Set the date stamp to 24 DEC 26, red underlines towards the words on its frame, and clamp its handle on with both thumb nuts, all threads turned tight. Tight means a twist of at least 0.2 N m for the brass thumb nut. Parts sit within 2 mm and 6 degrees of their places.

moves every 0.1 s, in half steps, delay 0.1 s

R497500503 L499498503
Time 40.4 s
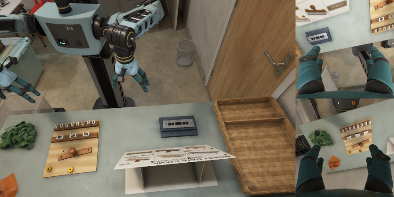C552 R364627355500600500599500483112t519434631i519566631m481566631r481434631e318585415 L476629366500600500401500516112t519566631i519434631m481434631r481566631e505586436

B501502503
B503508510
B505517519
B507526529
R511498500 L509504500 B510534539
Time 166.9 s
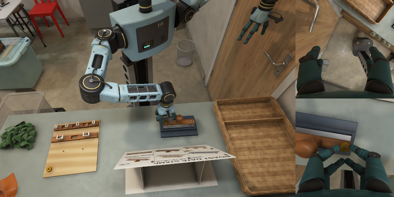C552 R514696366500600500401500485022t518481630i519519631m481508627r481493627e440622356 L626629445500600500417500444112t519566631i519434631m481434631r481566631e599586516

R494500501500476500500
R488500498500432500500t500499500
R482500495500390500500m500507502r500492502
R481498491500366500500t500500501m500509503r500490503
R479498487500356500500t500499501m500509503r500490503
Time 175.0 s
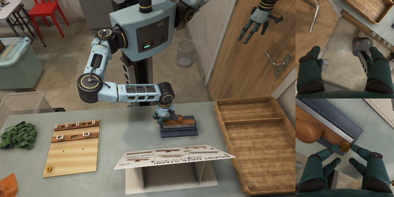C552 R511696364500600500436500423029t518478631i519523631m481520630r481480630e438621356 L626629445500600500417500444112t519566631i519434631m481434631r481566631e599586516

R489500479502352499500
R493500479500352500500m500502500e496492500
R498498479500352500500r500499500e502490499
R502498480500352500500e508490499
R506498480500352500500t500503500i500495499m500495499r500505499e514490498
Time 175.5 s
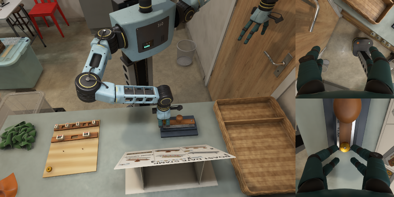C552 R510696360499600500529501404030t518477631i519523631m481523631r481478631e437619356 L626629445500600500417500444112t519566631i519434631m481434631r481566631e599586516

R512500482500350500500t500502500i500498500m500498500r500501500
R515500485500350500500t500502499i500495499m500496499r500504499
R517498488500358500500t501500500i500500501m500501500r500499500
R512498493500396500500t500500501i500501501m500501501r500499501
R506498498500440500500t500499501i500499500m500501501r500499501
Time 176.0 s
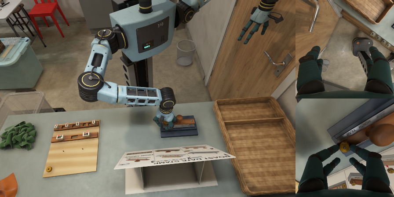C552 R513696357499600500595501468025t519479631i519520631m481520630r481480630e440619356 L626629445500600500417500444112t519566631i519434631m481434631r481566631e599586516

Ri500501500r500499501
hold
hold
hold
R498500501499496498500t500505500i500495500m500495500r500505500
R498500501499502498500
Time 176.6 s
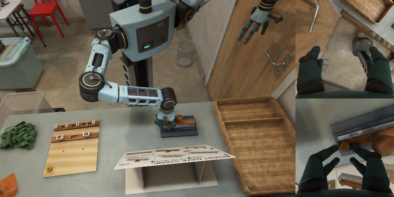C552 R513696357499600500598501479025t519479631i519520631m481520631r481480631e440619356 L626629445500600500417500444112t519566631i519434631m481434631r481566631e599586516

R493500503500540500500t500502499i500497499m500497499r500503499
R485500506500586500500t500504498i500493497m500494497r500506497
R481500511500624500500t500507497i500488495m500490496r500510496
R480500515500642500500t500508497i500487495m500490496r500510496e487500501
R482500519500648500500t500508498i500488496r500508498
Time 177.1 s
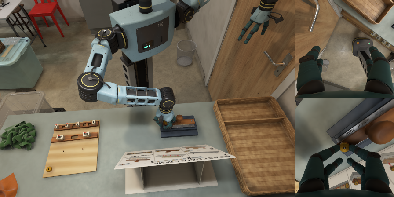C552 R512696358499600500574500433019t518482630i519517630m481509628r481490628e438619356 L626629445500600500417500444112t519566631i519434631m481434631r481566631e599586516

R485500522500650500500t500508498i500488496m500496499
R491500524500652500500
R495500524500652500500i500487496
R500500524500652500500
R503500523500652500500e506504499
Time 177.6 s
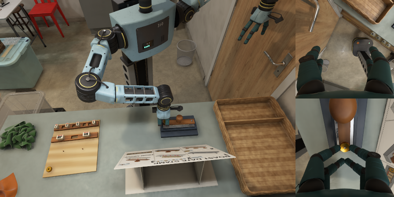C552 R510696362500600500482500402019t518483630i519518631m481507627r481493628e437620356 L626629445500600500417500444112t519566631i519434631m481434631r481566631e599586516

R509500520500652500500
R512500519500652500500t500504499i500492497m500503501r500497501
R515500515500652500500
R516500513500644500500t500503499i500494498m500502501
R512500508500606500500t500501500i500498500m500499500r500501500
